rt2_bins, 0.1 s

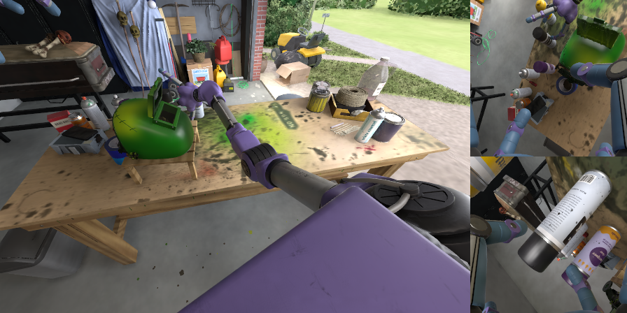R 970 -221 173, 82 42 -39, -46 89 0, 90, tips 0 -55 179, 146 0 158, 0 55 178, -146 0 157. L 777 75 579, 38 -42 -82, -74 -67 0, 92, tips 0 56 179, 146 0 157, 0 -56 179, -143 0 160. Camera 88 -42 630, 59 -37 -72, -53 -85 0

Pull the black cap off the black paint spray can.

0 131 131 126 128 128 126 138 128 128 128 128 128 128 128 128 128 128 128 128 128 128 128 128 128 128 135 128 128 128 128 128 128 128 128 128 128 128 128
